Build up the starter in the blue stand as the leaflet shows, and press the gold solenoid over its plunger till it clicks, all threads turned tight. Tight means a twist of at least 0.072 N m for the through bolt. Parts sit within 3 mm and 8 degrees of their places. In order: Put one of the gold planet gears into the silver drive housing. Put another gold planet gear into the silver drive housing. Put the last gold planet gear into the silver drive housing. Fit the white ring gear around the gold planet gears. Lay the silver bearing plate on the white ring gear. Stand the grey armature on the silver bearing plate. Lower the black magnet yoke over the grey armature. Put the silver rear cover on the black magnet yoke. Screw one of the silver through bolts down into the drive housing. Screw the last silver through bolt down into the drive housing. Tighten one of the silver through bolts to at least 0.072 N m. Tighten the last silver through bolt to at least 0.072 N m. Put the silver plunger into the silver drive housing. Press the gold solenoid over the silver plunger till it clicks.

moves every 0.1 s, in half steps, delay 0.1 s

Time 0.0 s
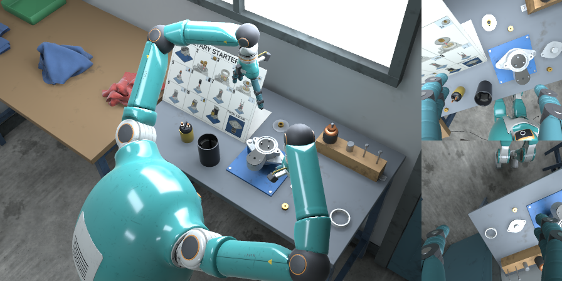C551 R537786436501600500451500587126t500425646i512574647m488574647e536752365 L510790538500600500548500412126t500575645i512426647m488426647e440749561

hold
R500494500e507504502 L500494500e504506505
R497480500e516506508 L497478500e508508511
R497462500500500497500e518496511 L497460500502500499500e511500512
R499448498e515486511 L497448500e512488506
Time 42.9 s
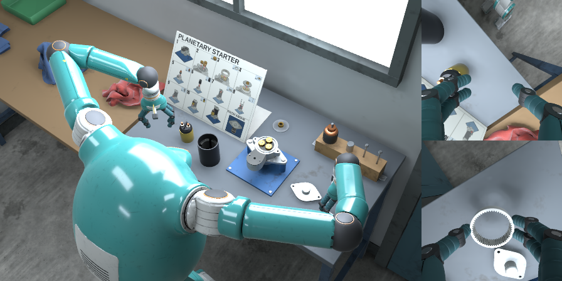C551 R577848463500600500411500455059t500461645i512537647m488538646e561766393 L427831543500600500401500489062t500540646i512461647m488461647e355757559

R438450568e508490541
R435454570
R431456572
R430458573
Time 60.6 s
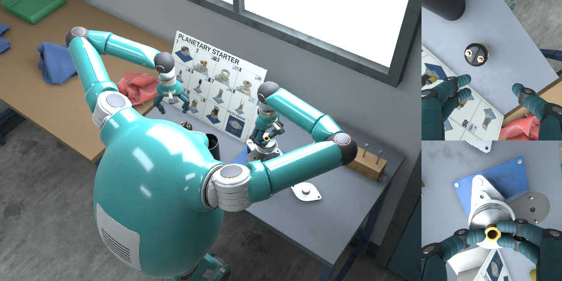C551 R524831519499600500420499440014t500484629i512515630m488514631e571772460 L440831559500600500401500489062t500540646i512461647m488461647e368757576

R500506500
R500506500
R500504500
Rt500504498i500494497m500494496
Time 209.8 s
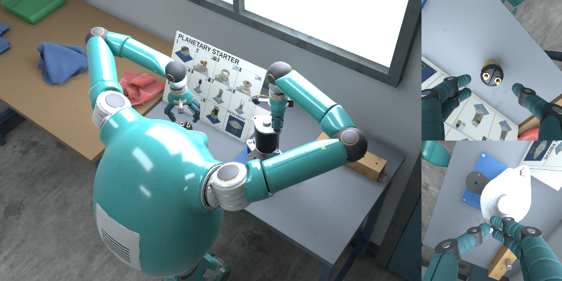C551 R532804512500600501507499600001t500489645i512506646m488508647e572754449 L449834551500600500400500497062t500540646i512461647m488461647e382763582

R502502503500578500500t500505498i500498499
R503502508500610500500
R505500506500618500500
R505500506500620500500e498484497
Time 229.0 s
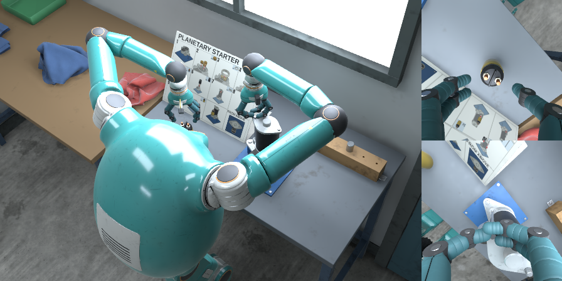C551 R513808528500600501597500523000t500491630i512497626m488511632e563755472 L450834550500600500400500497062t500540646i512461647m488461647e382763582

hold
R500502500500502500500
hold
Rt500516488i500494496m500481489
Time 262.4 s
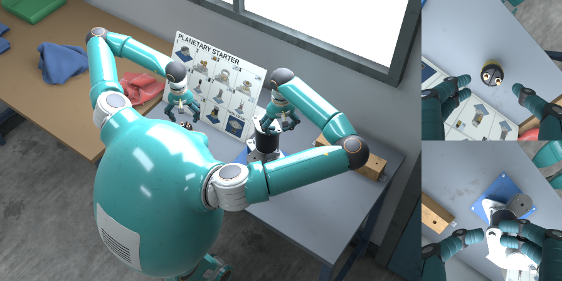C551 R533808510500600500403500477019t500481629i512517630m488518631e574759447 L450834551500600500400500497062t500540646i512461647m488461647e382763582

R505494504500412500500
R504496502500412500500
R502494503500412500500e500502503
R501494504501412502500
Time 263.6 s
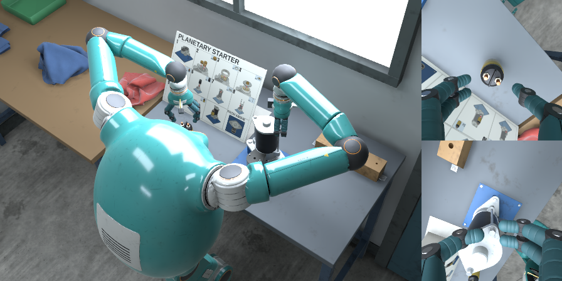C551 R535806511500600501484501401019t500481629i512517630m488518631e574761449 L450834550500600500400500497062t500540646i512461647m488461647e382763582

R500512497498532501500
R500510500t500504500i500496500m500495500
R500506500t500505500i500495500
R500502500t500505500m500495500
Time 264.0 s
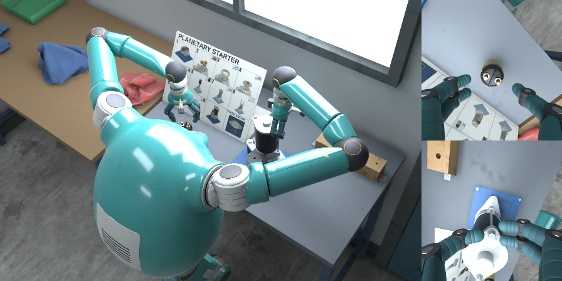C551 R534808511499600500465500406018t500482629i512517630m488517631e574762448 L450834550500600500400500497062t500540646i512461647m488461647e382763582

Ri500495500m500495499
Rt500503500i500495500m500495500
Rt500503500i500495500m500495500
Rt500504500i500495500m500495500
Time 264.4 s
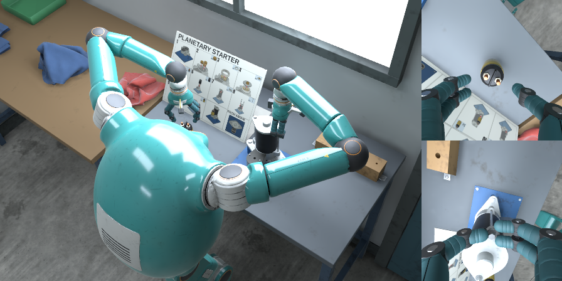C551 R534808511499600500465500406007t500487629i512511630m488511630e574762448 L450834550500600500400500497062t500540646i512461647m488461647e382763582

Rt500504500i500495500m500500499
Rt500503498i500498499m500496498
Rt500510492i500493495m500490493
Rt500516487i500489491m500483490
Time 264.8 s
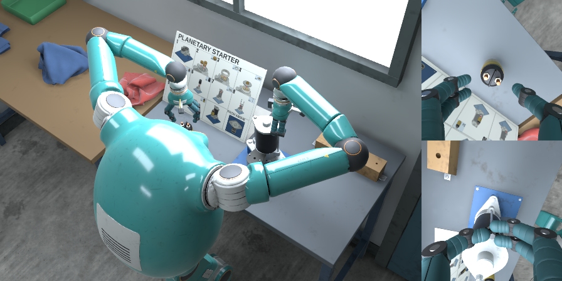C551 R534808511499600500465500406002t500489630i512505630m488510631e574762448 L450834551500600500400500497062t500540646i512461647m488461647e382763582

Rt500518485i500488491m500482488
Rt500519485i500491495m500480488
Rt500520485m500479488
Ri500493496
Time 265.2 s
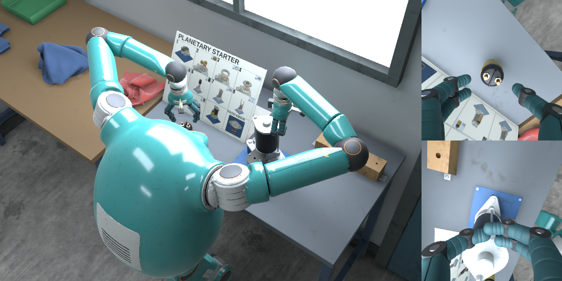C551 R535808511499600500465500406000t500490630i512498626m488511631e574762448 L450834551500600500400500497062t500540646i512461647m488461647e382763582

Rt500520484i500492495m500478487
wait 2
R499502498499514498500
R498502497499528498500
R498502497500532500500
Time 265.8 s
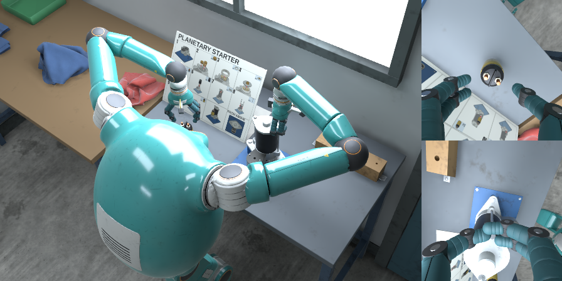C551 R535808511500600500458500409000t500490630i512497626m488511632e574762448 L450834551500600500400500497062t500540646i512461647m488461647e382763582

R498502497500532500500e501490494
R498502497500534500500
R498502497500534500500
R498502497500532500500
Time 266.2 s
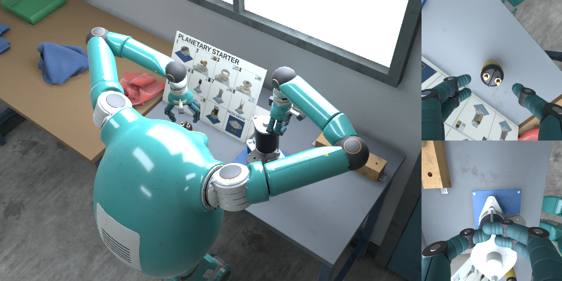C551 R534808511500600500438500422000t500490630i512497626m488511632e574760448 L449834551500600500400500497062t500540646i512461647m488461647e382763582

R498502497500532500500
R498502497500532500500
R498502497499532498500
R498502497499532498500
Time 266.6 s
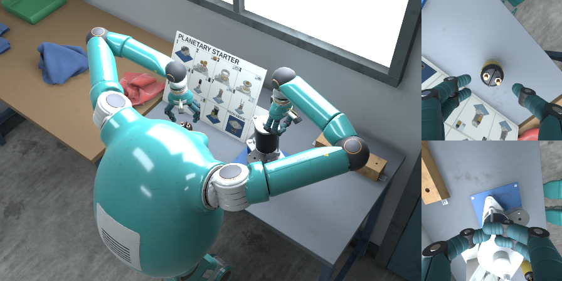C551 R534808510500600501421500439000t500490630i512497626m488511632e574760447 L450834551500600500400500497062t500540646i512461647m488461647e382763582

R498502497500532500500
R498502497500534500500
R496502498500534500500
R496502498500532500500
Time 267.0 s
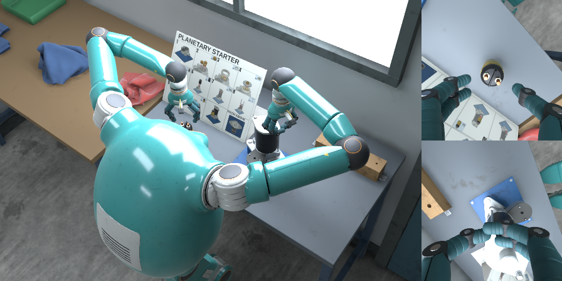C551 R534808510500600500409500460000t500490630i512497626m488511632e574760447 L450834551500600500400500497062t500540646i512461647m488461647e382763582

R496502498500532500500
R496502498500534500500
R496502498498530501500
R499502498498518501500
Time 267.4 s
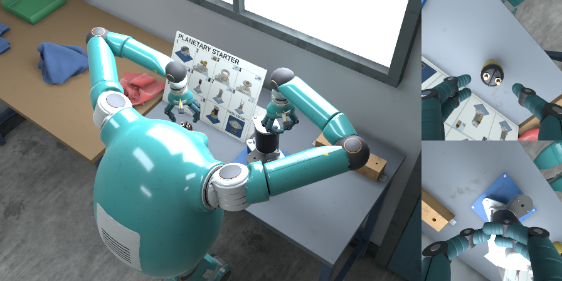C551 R533808510500600501402500482000t500490630i512497626m488511632e574759447 L450834551500600500400500497062t500540646i512461647m488461647e382763582

R499502498500508500500t500521483m500477486
hold
hold
R500500500
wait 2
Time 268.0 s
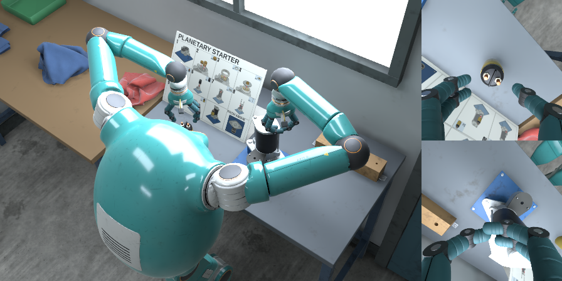C551 R533808510500600501401500488000t500491630i512497626m488511632e574759447 L450834551500600500400500497062t500540646i512461647m488461647e382763582

hold
Rt500518486i500493495m500479488
Rt500508495i500497498m500490496
Rt500499500i500501500m500500501
Rt500498500i500502500m500502500
Rt500497500i500503500m500504500
Rt500496500i500504500m500505500
Rt500491499i500515502m500509499
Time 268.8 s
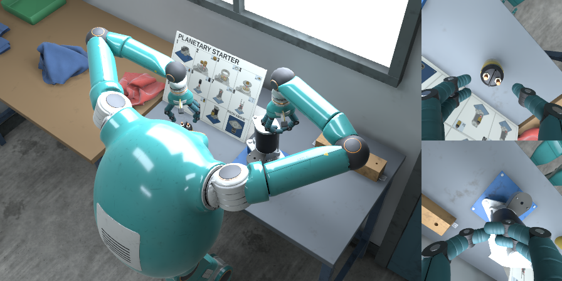C551 R533808510500600501401500488000t500489631i512499627m488512632e574759447 L449834551500600500400500497062t500540646i512461647m488461647e382763582

Rt500493499i500516503m500505499
Rm500502499
Ri500507502
Rm500499499
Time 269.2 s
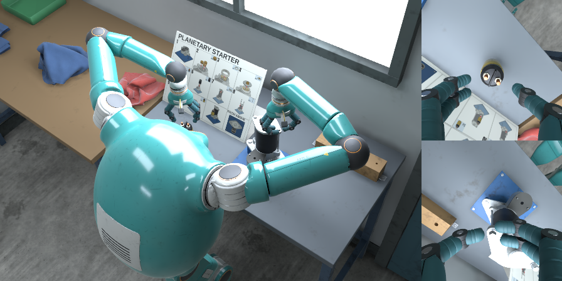C551 R533808510500600501401500488018t500481630i512514629m488519632e574759447 L450834550500600500400500497062t500540646i512461647m488461647e382763582

Ri500502501
R500500500500498500500t500501500
R500500500500470500500
R503498500500436500500
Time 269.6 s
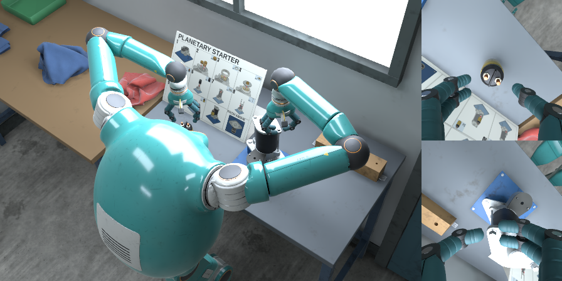C551 R533808510500600501401500485019t500481630i512517630m488518631e574759447 L450834551500600500400500497062t500540646i512461647m488461647e382763582

R504496502500418500500
R504494502500414500500
R502496503500412500500
R502496503500412500500e500502503
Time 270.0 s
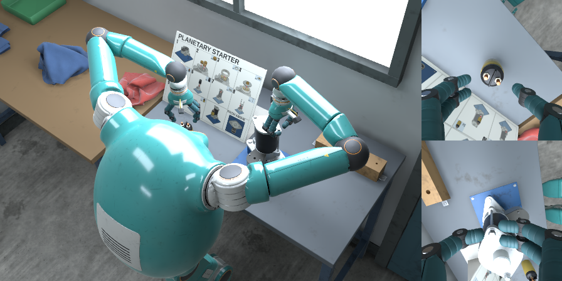C551 R534807510500600500427500432019t500482630i512517630m488518631e574761448 L450834551500600500400500497062t500540646i512461647m488461647e382763582

R502496503500412500500
R502494503500414500500
R502496503500442500500
R500498503500476500500
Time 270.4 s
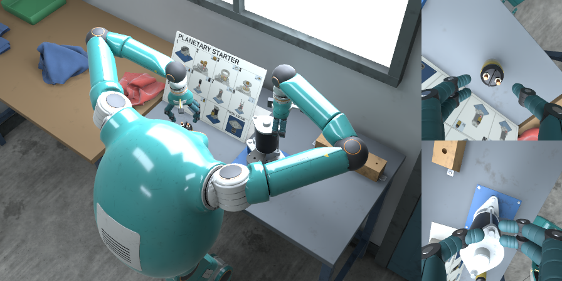C551 R535806511500600500481500402019t500482630i512517630m488518631e574762449 L449834550500600500400500497062t500540646i512461647m488461647e382763582

hold
hold
R502502499502520499500
R500506497502540499500
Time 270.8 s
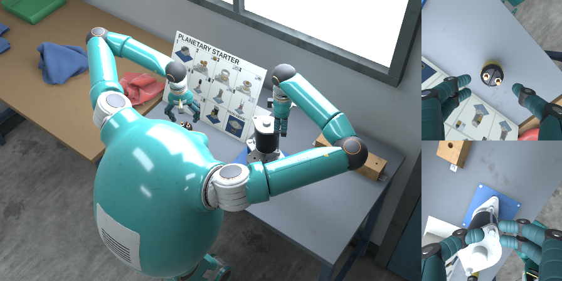C551 R534806511500600500484500401019t500482630i512517630m488518631e574762449 L449834551500600500400500497062t500540646i512461647m488461647e382763582

R500508497500550500500
R500508497501546502500
R499508498501528502500
R500506500500510500500t500504500i500496500m500496500
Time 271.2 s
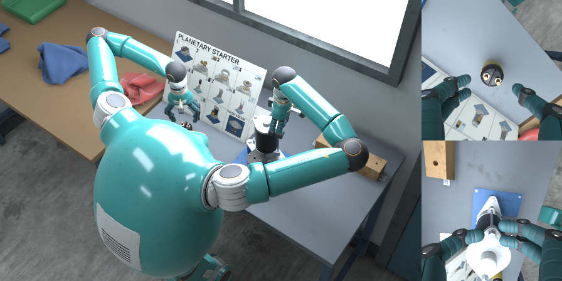C551 R535808511500600501453501412019t500482630i512517630m488518631e574762448 L450834551500600500400500497062t500540646i512461647m488461647e382763582

R500504500t500505500i500495500m500495500
Ri500495500m500495500
Rt500504500i500495500m500495500
Rt500503500i500495500m500495500
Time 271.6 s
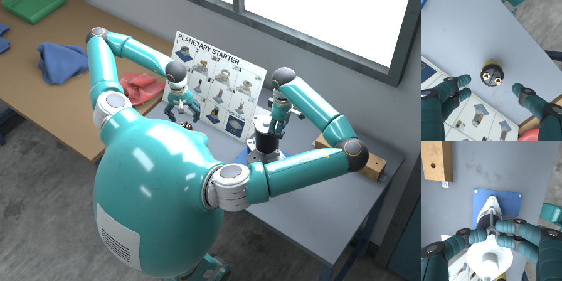C551 R534808511500600501451501413010t500486630i512512631m488513631e574763448 L450834551500600500400500497062t500540646i512461647m488461647e382763582

Rt500503500i500495500m500495500
Rt500504500i500495500m500499500
Rt500499500i500498500
Rt500503498i500499499m500496498
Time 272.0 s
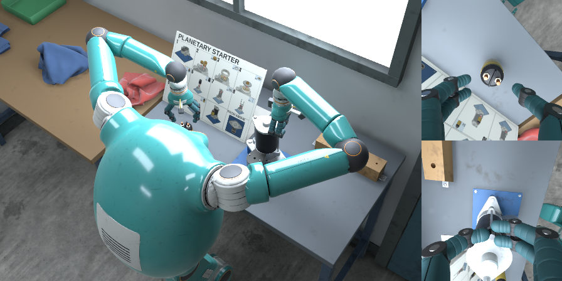C551 R534808511500600501451501413003t500489630i512507631m488511631e574763448 L449834550500600500400500497062t500540646i512461647m488461647e382763582

Rt500504497i500498498m500494497
Ri500498499m500495498
hold
Rm500495498
Rt500505497i500499499m500494497
hold
Rt500506496i500498499m500493497
hold
R500500500500502500500
R500500500500514500500t500508495i500498499m500492496
R499500498500526500500e500490497
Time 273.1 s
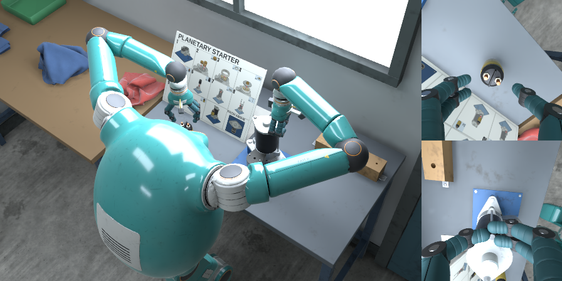C551 R534808511500600501451501413000t500489630i512503628m488510631e574763448 L450834551500600500400500497062t500540646i512461647m488461647e382763582

R499500498500530500500t500509495i500498499m500490496
R499500498500532500500
R499502498500532500500t500510494i500498499m500489495
R499502498500532500500t500510493i500497499m500488494
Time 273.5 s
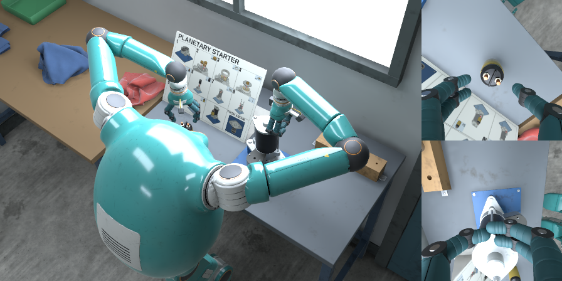C551 R534808510500600501434501425000t500490630i512501627m488511632e574761447 L449834551500600500400500497062t500540646i512461647m488461647e382763582

R499502498498532501500
R499502498498530501500t500512492m500487493
R499502498500530500500i500497498m500486493
R498502497500530500500
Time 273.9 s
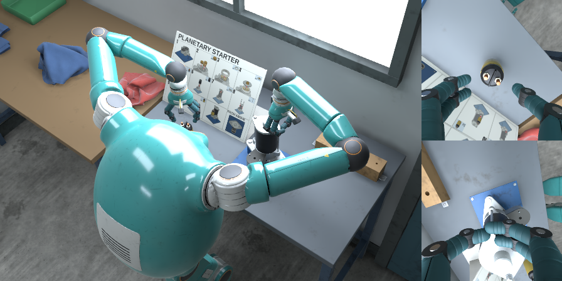C551 R534808510500600501418500442000t500490630i512500627m488511632e574761447 L449834551500600500400500497062t500540646i512461647m488461647e382763582

R498502497499524498500t500513491i500497498m500485492
R499502498499516498500
R499502498500510500500t500514490i500496497m500484490
R500502497500510500500
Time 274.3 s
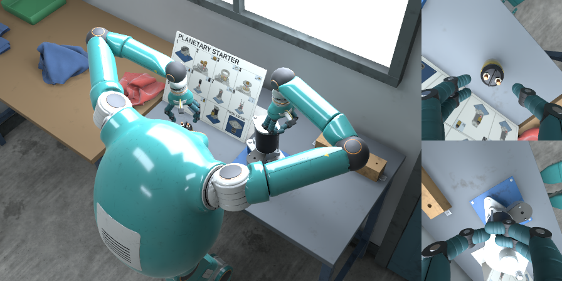C551 R534808510500600501409501457000t500490630i512499627m488511632e574761448 L450834551500600500400500497062t500540646i512461647m488461647e382763582

R500502497498510501500
R499502498498512501500t500515489i500496497m500482489
R499502498500520500500t500516489i500495497
R497502500500526500500
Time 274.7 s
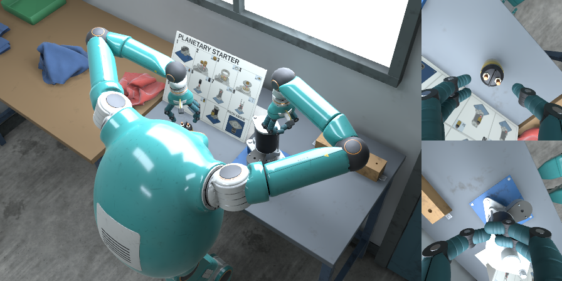C551 R534808510500600500406500465000t500490630i512499627m488511632e574761447 L449834550500600500400500497062t500540646i512461647m488461647e382763582

R497502500500530500500t500516488i500494496m500481488
R497502500500530500500
R498502501500518500500t500517487i500493495m500479487
hold
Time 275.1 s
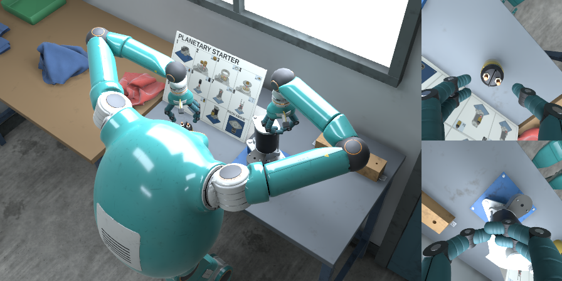C551 R533808509500600501401500485000t500491630i512499627m488511632e574760447 L450834550500600500400500497062t500540646i512461647m488461647e382763582

hold
R500500500t500518486i500492494m500478486
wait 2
Rt500519485i500492494m500477485
Rt500517488i500493495m500480488
Rt500508496i500497498m500491496
Rt500499500i500501500m500501500
Rt500498500i500502500m500502500
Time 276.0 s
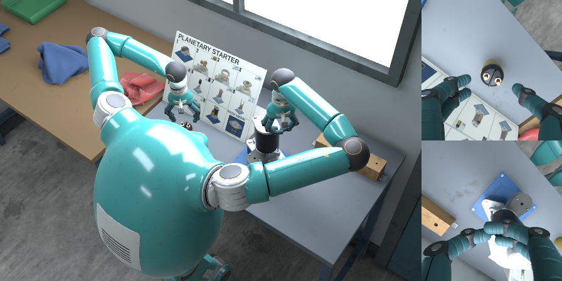C551 R533808509499600501401500488000t500491630i512498628m488511632e574760447 L450834550500600500400500497062t500540646i512461647m488461647e382763582

Rt500496500i500503500m500504500
Rt500495500i500504500m500505500
Rt500491500i500515501m500508499
Rt500493499i500515502m500504499
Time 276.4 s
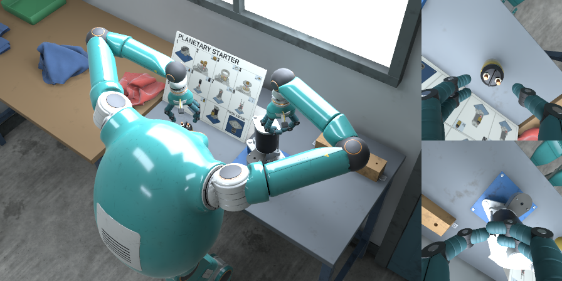C551 R533808509500600501401500488005t500487630i512502628m488515632e574760447 L450834551500600500400500497062t500540646i512461647m488461647e382763582

Rt500496499i500513502
Ri500507502m500499499
hold
hold
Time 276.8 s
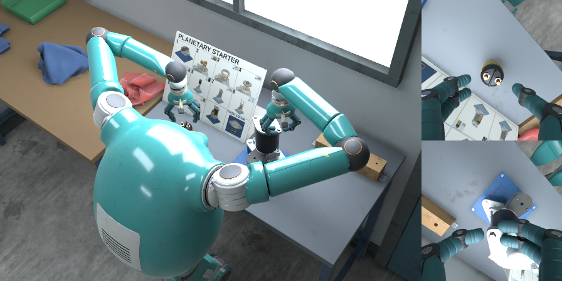C551 R533808509500600501401500488019t500481629i512517630m488518631e574760447 L450834551500600500400500497062t500540646i512461647m488461647e382763582

R500500500500498500500
R501498502500472500500
R502498503500436500500
R505496504500418500500
R505496504502414499500
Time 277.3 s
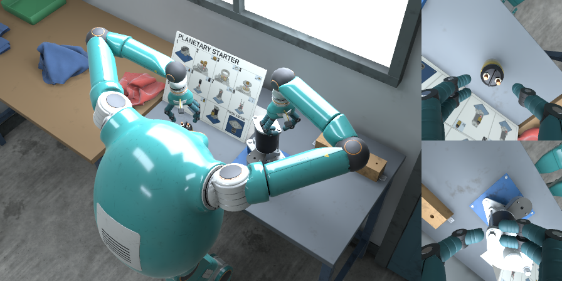C551 R534808510500600500406500465019t500481629i512517630m488518631e574761447 L449834551500600500400500497062t500540646i512461647m488461647e382763582

R502494503502412499500
R502496503500412500500e499502506
R504494505500412500500
R502494506500414500500
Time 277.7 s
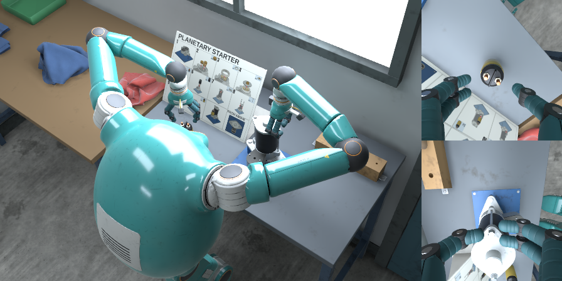C551 R534807510500600501446500416019t500481629i512517630m488518631e574762448 L450834550500600500400500497062t500540646i512461647m488461647e382763582

R501496504500442500500
R500500500500476500500
hold
R500500500
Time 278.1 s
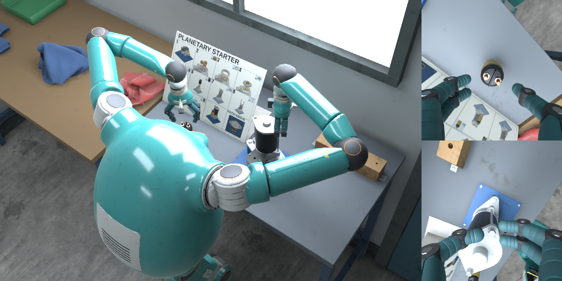C551 R535806511500600500486500401019t500481629i512517630m488518631e574763449 L450834551500600500400500497062t500540646i512461647m488461647e382763582

R500500500500502500500
R500502500500520500500
R497504500500540500500
R496506498500552500500
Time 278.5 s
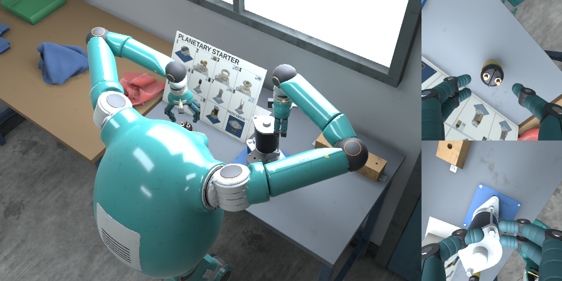C551 R535806511500600500480500402019t500481629i512517630m488518631e574763449 L450834551500600500400500497062t500540646i512461647m488461647e382763582

R498508497500554500500
R500508497500536500500
R500508500500514500500t500504500i500498500m500497500
Rt500506500i500495500m500495500
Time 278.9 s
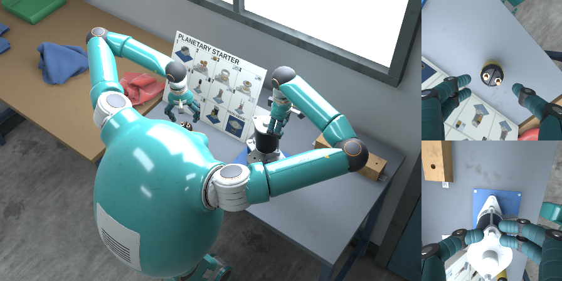C551 R534808511500600501448500414019t500481629i512517630m488518631e574763448 L449834551500600500400500497062t500540646i512461647m488461647e382763582

R500502500m500495500
Rt500504500i500495500m500495500
Rt500503500i500495500m500495500
Rt500503500i500495500m500495500
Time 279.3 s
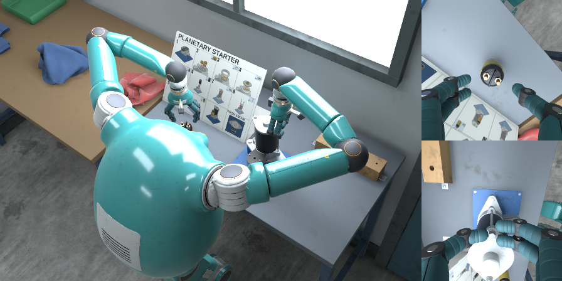C551 R534808511500600501447501415009t500487629i512513630m488513631e574764448 L449834551500600500400500497062t500540646i512461647m488461647e382763582

Rt500503500i500495500m500495500
Rt500501500i500495500m500499500
Rt500501498i500499499m500497498
Rt500509493i500494496m500491494
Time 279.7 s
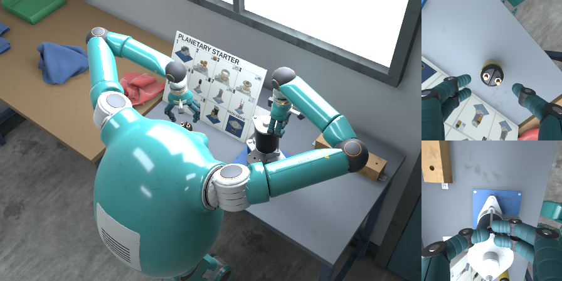C551 R534808511500600501448501415003t500489630i512507631m488510632e574764448 L449834550500600500400500497062t500540646i512461647m488461647e382763582

Rt500516488i500489492m500485490
Rt500519485i500487491m500482488
Ri500491494
Rt500520485i500493496m500479487
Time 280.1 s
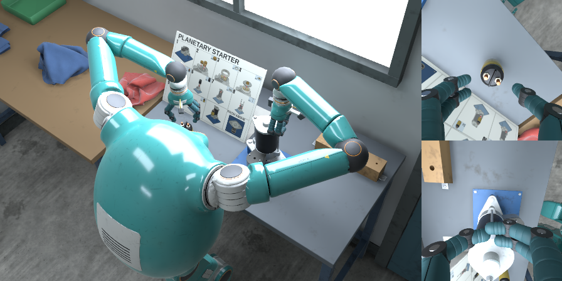C551 R534808511500600501447501415000t500490629i512499625m488511631e574764448 L450834551500600500400500497062t500540646i512461647m488461647e382763582

Ri500493496
Rm500478487
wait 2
R499502498500514500500t500521484i500492495m500477486e499492498
R498502497500528500500
R498502497500534500500
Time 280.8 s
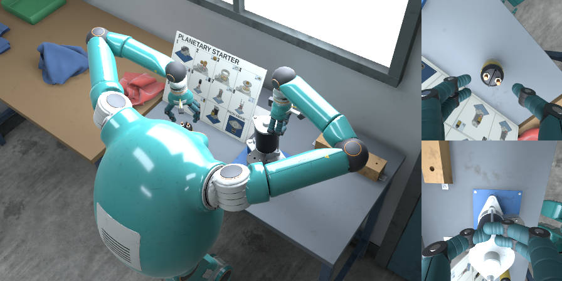C551 R534808511500600501444500417000t500490630i512498626m488511632e574763448 L450834551500600500400500497062t500540646i512461647m488461647e382763582

R498502497499536498500t500521483i500492494m500476484
R498502497499536498500
R498502497500534500500
R499502496500534500500
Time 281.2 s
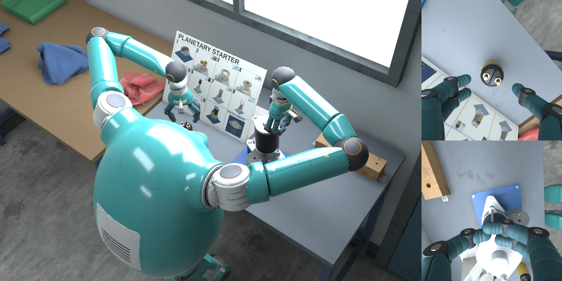C551 R534808511500600501425501434000t500491630i512497626m488511633e574762448 L450834551500600500400500497062t500540646i512461647m488461647e382763582

R499502496500534500500
R500500500500488500500
hold
hold
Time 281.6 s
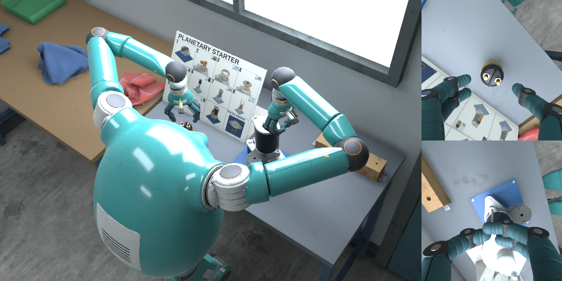C551 R534808511500600501418500443000t500491630i512497626m488512633e574762448 L450834551500600500400500497062t500540646i512461647m488461647e382763582

hold
hold
R497502500500510500500
R496502498499520498500i500492494m500475482
R496504498499516498500
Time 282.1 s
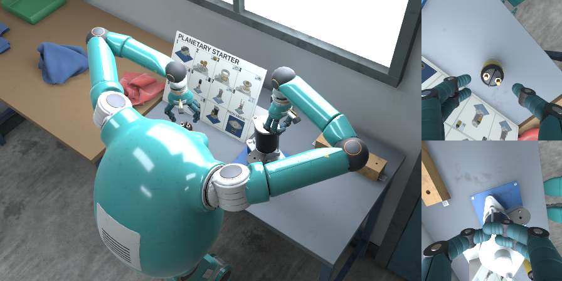C551 R534808511500600501419500441000t500491630i512497626m488512633e574762448 L450834551500600500400500497062t500540646i512461647m488461647e382763582

hold
hold
R500500500500500500500
hold
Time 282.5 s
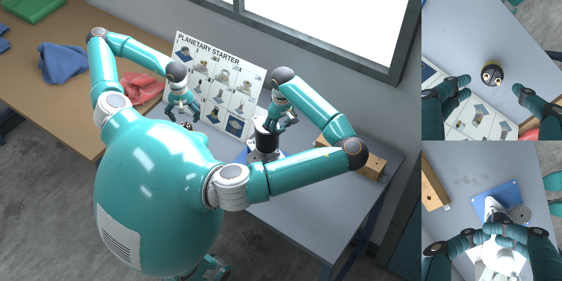C551 R534808511501600501416501446000t500491630i512497626m488512633e574762449 L450834551500600500400500497062t500540646i512461647m488461647e382763582

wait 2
Rt500518487i500493495m500477485
Rt500508495i500497498m500490495
Rt500499500i500501500m500501500
Rt500498500i500502500m500502500
Rt500497500i500503500m500504500
Rt500495500i500504500m500505500
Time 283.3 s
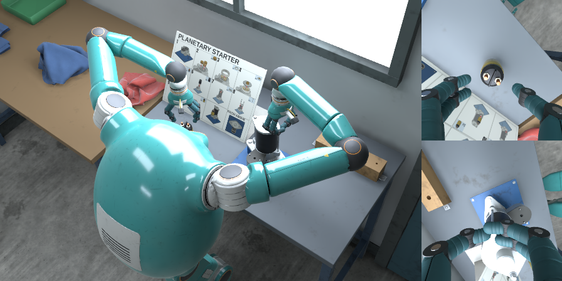C551 R534808511501600501416501446000t500490631i512498627m488512633e574762449 L450834551500600500400500497062t500540646i512461647m488461647e382763582

Rt500490501i500516502m500509499
Rt500493499i500516503m500504498
Ri500514503
hold
